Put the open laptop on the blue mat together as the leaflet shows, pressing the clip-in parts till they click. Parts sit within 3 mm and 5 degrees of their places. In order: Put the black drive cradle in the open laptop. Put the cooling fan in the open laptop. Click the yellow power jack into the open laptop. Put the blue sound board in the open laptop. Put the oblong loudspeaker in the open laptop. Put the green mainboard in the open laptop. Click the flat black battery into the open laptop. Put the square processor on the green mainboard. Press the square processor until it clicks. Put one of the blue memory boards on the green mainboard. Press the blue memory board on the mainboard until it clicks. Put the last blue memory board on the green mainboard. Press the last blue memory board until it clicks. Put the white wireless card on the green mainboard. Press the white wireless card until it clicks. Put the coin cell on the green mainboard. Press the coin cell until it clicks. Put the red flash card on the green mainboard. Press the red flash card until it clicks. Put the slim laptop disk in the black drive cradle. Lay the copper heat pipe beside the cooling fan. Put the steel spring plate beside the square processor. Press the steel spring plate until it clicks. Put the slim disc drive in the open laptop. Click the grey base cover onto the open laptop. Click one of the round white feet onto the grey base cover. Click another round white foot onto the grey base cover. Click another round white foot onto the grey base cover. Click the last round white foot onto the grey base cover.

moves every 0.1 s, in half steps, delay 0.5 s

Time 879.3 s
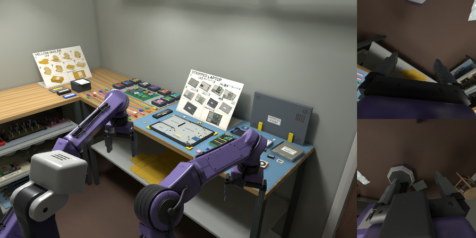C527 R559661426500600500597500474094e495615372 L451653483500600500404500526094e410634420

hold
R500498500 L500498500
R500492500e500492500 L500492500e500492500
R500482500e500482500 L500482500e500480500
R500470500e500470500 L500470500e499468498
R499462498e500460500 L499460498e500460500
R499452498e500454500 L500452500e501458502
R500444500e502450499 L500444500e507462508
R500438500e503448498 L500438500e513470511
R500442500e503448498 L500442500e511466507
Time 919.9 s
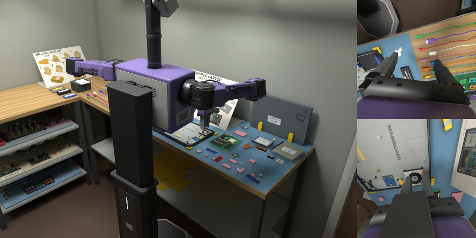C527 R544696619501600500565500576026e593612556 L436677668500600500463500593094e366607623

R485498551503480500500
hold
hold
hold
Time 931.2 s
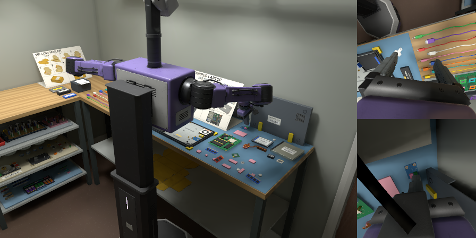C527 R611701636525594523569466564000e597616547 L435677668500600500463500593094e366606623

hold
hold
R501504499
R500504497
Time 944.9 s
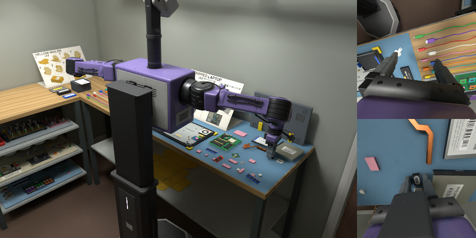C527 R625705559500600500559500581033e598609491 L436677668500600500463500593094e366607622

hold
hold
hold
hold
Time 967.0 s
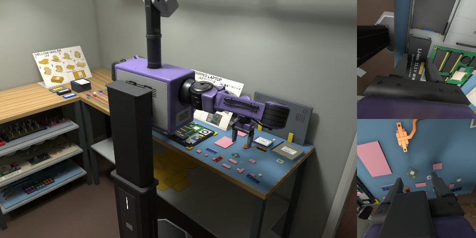C527 R587690561500600500573500432077e592609481 L500700608500600500569500572045e447617666

L500502500
hold
hold
L500508500
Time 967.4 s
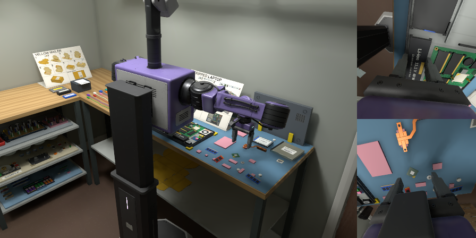C527 R587689561500600500573500432077e592609481 L500702607500600500569500572045e447618666

L500514500
L500518500
L500520500
L500524500
L500526500
hold
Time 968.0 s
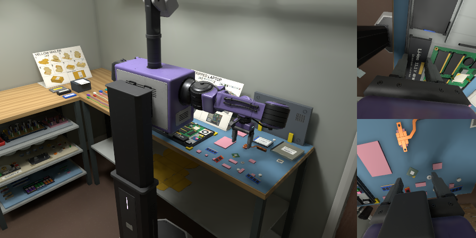C527 R587690561500600500573500432077e592609481 L500702607500600500570500572045e446619666

hold
L500516500
L500508500
L500504500
L500500500
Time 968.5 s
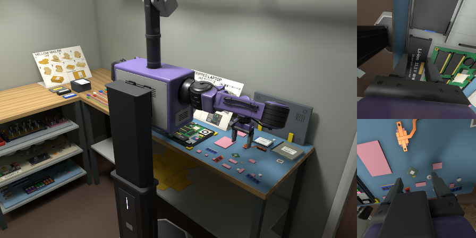C527 R586689561500600500573500432077e592609481 L500702607500600500569500572045e447619666

hold
hold
hold
L500500500500500500510
L500500500500500500507
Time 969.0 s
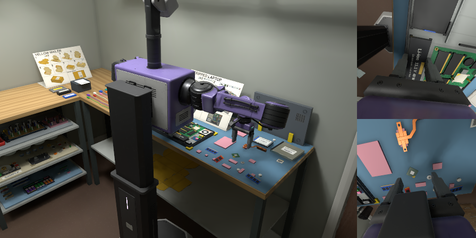C527 R587690561500600500573500432077e592609481 L500702607500600500569500572045e447619666

hold
hold
hold
hold
L500496500
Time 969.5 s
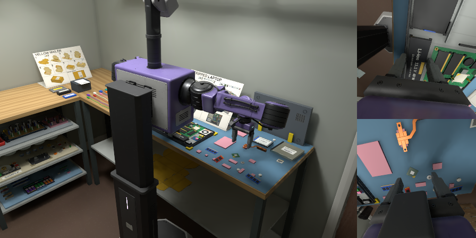C527 R587689561500600500573500432077e592609481 L500702607501600500569500572055e447618666

L500488500
L500482500
L500478500e497488503
L500480500e496494501
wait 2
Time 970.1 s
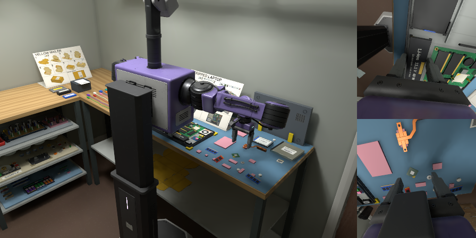C527 R587689561500600500573500432077e592609481 L500702607500600500569500572052e447618666

hold
R499502501500480500470 L487490518
R496504501500460500500 L473478538
R494506503500434500500 L449476574e392472510
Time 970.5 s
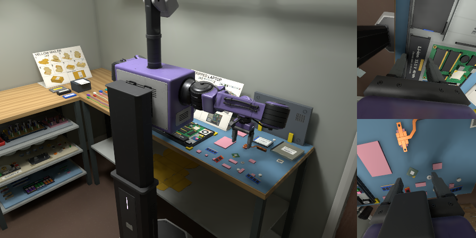C527 R587689561500600500573500432077e592609481 L500698607500600500569500572052e446616667

R493508501500416500500 L431482601e354478499
R494508503500406500500 L414488618e325480483
R493508501500402500500 L402490617500500503500e319484464
R494508503500400500500 L394490612
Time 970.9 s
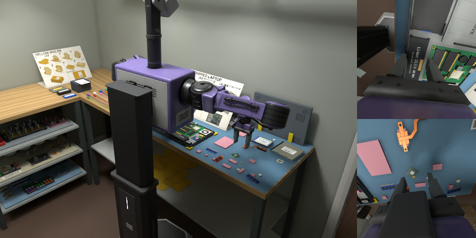C527 R587690561500600500577500437047e592609481 L499697609500600500569500572052e445616667

R494508500500400500500 L387490605
R496508501500400500500 L380490595
R494506500500402500500 L374490589
R496506501500400500500 L372490580
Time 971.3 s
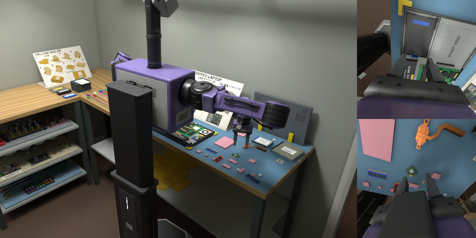C527 R586691561500600500598500482047e593609482 L487693627501600500569500572052e422611667

R496506501500400500500 L375490575
R496508501500400500500 L395492561e429502399
R496508501500402500500 L419494546e456500426
R496510501500402500500 L452498528e479496462
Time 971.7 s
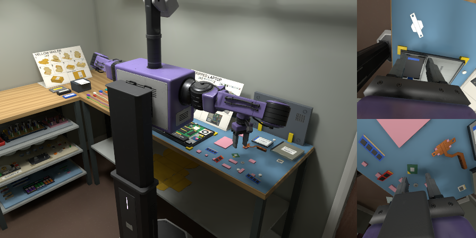C527 R585693562500600500591500542047e594609483 L467691645500600500569500572052e391609654

R494510503500406500500
R494508503500420500500
R496506501500440500500 L499500501
R497504500500464500500
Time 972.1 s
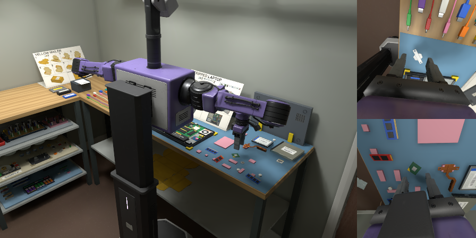C527 R584694562500600500543500590047e594608485 L444690658500600500569500572052e370610629

hold
hold
hold
hold
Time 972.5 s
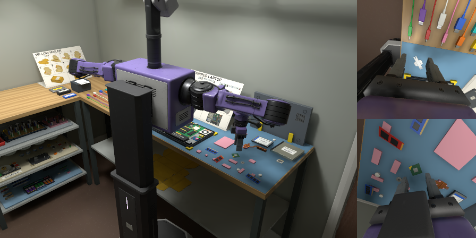C527 R583696562500600499493501600047e595608486 L442690660499600500569500572052e368610627

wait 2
R510514502
R520530503501498499500
R523548503
R520554503503496500500e507508518
R511548500e505512514
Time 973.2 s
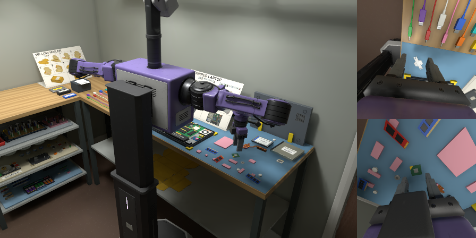C527 R583696562500600499486501599047e595608486 L442690660499600500569501572052e368610627

R506536500
R500520500
hold
hold
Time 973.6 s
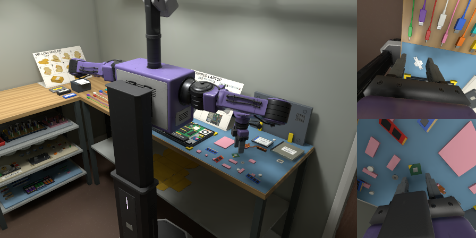C527 R585701563500600500485500599047e597609489 L442690660499600500569500572052e368610627

hold
R499504499500500500481
hold
hold
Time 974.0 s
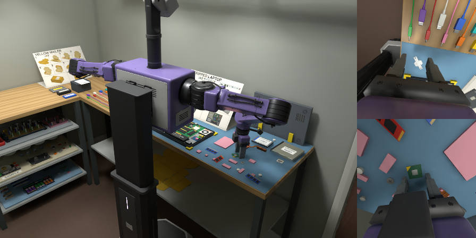C527 R587707563500600500484500599047e597610491 L442690660499600500569501572052e368610627

hold
hold
hold
R499478501500502500490
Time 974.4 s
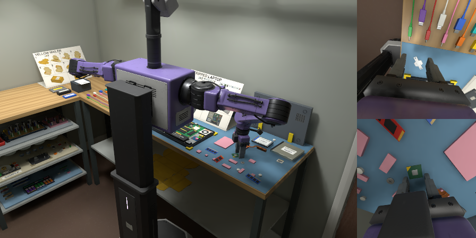C527 R586707563500600500484500599034e597610491 L441690660499600500569500572052e368610627

R494452508500504500500
R474434534500514500500
R447438563500526500500
R424456591500538500500
R414476606500546500500
R411490612500552503500e526490656
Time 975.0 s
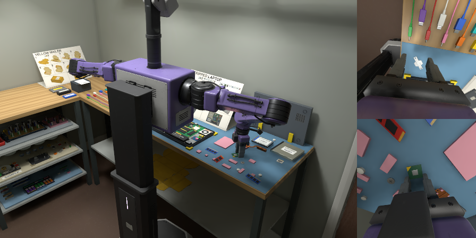C527 R586705563500600500484500599034e597610490 L442690660499600500569501572052e368610627

R409498610500558503500e511492657
R408500609503560503500e495498653
R409500610503558500500e479498654
R409500610501556501500e465500648
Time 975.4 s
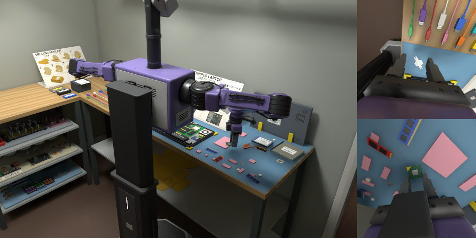C527 R575695577501600500505500600034e602606505 L441689660499600500569500572052e368610627

R408500612501554501500e454502639
R411504609503548503500e446508628
R415508602503540500500e440510614
R432514583501526501500e446514588
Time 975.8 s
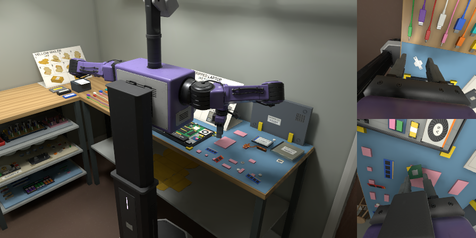C527 R561695594500600500535500594034e603605527 L442689660499600500569501572052e368610627

R451518562e457518562
R474514534e477516531 Le500498500
hold
R500502503
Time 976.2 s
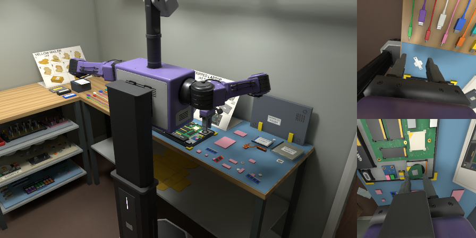C527 R545695613500600500563500578034e596605552 L442690660499600500569501572052e368610627

hold
hold
hold
hold
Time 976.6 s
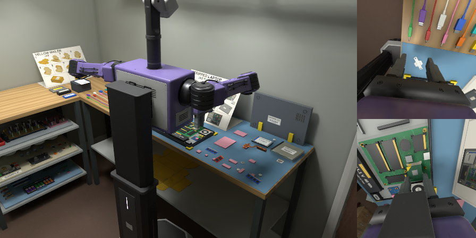C527 R536698624500600500569500572034e587608566 L441689660499600500569500572052e368610627

hold
hold
R500506497
R500512497501502501500
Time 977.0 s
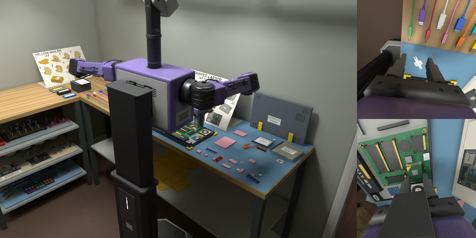C527 R536698624499600501569500572034e587608565 L442690660499600500569501572052e368610627

R500516497
R501516499
R500514500
R500512500
hold
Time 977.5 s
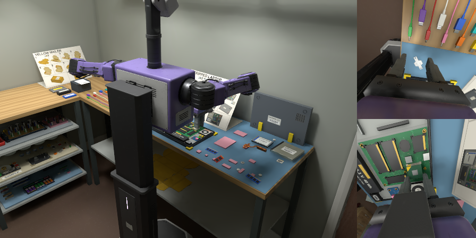C527 R537698624499600501569500572034e587608565 L442690660499600500569501572052e368610627

hold
R500502500501500499510
R500500500501500499508
hold
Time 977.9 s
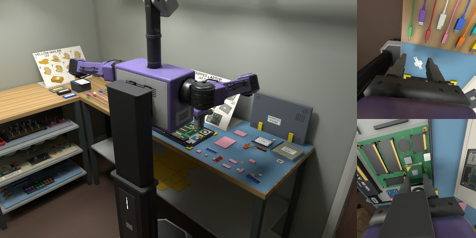C527 R537701623499600501570500572034e587610566 L442690660499600500569501572052e368610627

hold
R500494500500500500500
R500488500
R500486500
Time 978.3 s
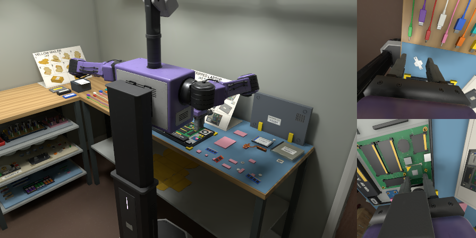C527 R537701624499600501570500572039e587610566 L441690660499600500569500572052e368610627

hold
hold
hold
R500500500500500500460
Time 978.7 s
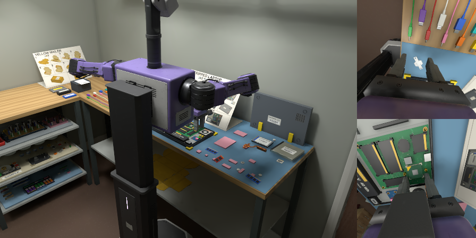C527 R536701623499600501569500572042e587610566 L442690660499600500569501572052e368610627

R500500500500500500460
R500500500500500500464
hold
hold
hold
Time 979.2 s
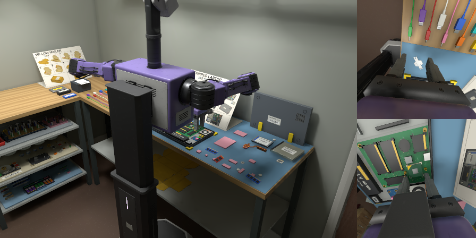C527 R536700623499600501569499572042e587609566 L442690660499600500569501572052e368610627

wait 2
R484502513
R473504524e478514524
R473506524
R486510514
R499512504
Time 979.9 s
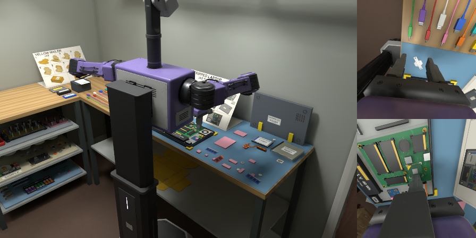C527 R536700623499600501569500572000e587609566 L442690660499600500569501572052e368610627

R501516499
R501520499
R501526499
R501530499
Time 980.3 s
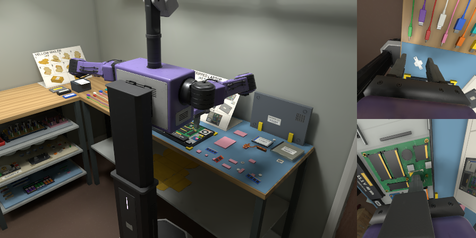C527 R533700627499600501569500572000e584610569 L441690660499600500569500572052e368610627

R501532499
hold
R501530499
R501516499
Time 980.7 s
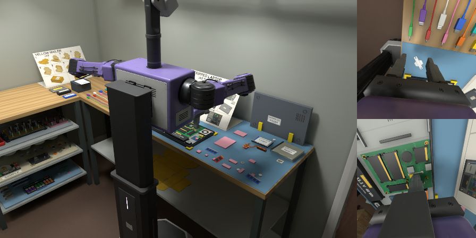C527 R532701627499600502569499572000e583611569 L441689659499600500569500572052e368610627

R501500499
R501486499
R501474499e509490492
R501474499e507490493
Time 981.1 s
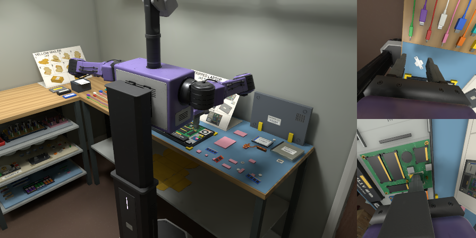C527 R532701627500600502569499572000e583611570 L441689659499600500569500572052e369610627

hold
hold
hold
hold
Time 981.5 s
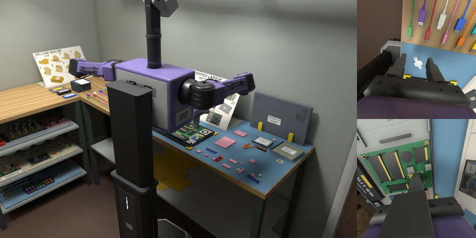C527 R533700627499600501569500572000e584609569 L442690660499600500569501572052e368610627

hold
R503490477500500500540
R511482453500500500540
R522482414499498499529e546478444
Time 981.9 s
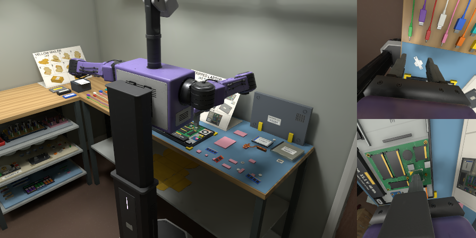C527 R533698627499600502569499572000e584609569 L441689660499600500569500572052e368610627

R531490383
R537498360497496500500
R539502353e557488392
R536502353497496500500e551494383 Le499500499
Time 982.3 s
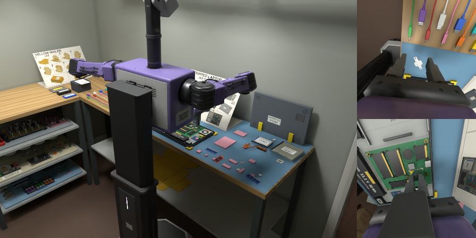C527 R533697625499600501569500572028e584609568 L441690660499600500569501572052e368610627

R533502359e541496382
R528500383e530496393
R522502408e518500413
R513502448e509504446
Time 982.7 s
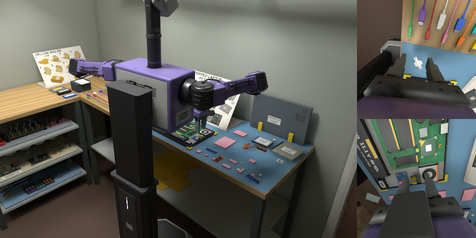C527 R539695602500600501568500573041e596604551 L442690660499600500569501572052e368610627

hold
R501502496
hold
hold
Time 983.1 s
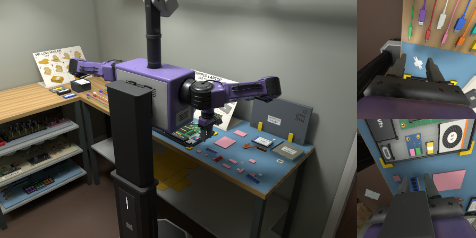C527 R544695580499600501567500574041e602603531 L442690659499600500569501572052e368610627

hold
hold
hold
hold
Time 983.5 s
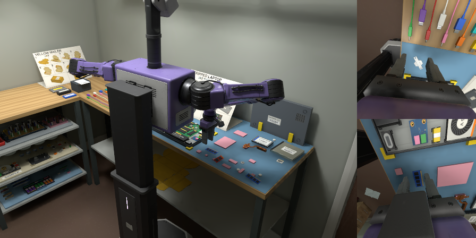C527 R545696577500600500567500574041e603604528 L442690660499600500569501572052e368610627

R510516493
R517532486499498499500
R520548483
R514552486
R509548494
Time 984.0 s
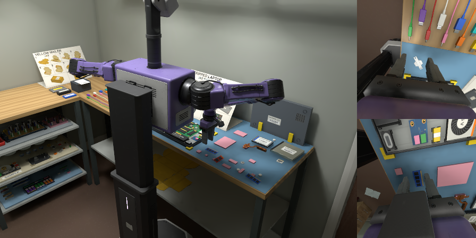C527 R545696577500600500567500574041e603604528 L442690660499600500569501572052e368610627

R503538497
R500522500
hold
hold
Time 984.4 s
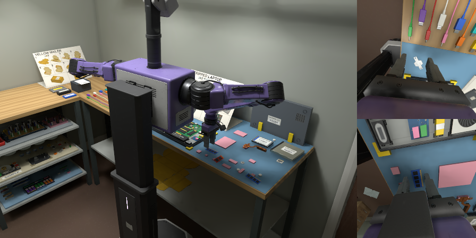C527 R548701575500600499567500575041e603606527 L442689660499600500569500572052e368610627

hold
R500504500500500500481
hold
hold
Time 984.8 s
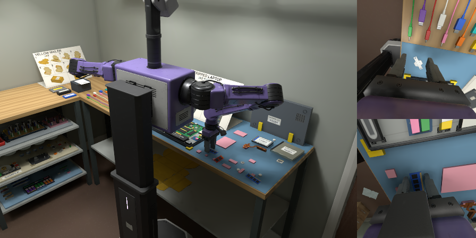C527 R549707575501600500567500575041e603609528 L441690660499600500569500572052e368610627

hold
hold
hold
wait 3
R500504500500500500490
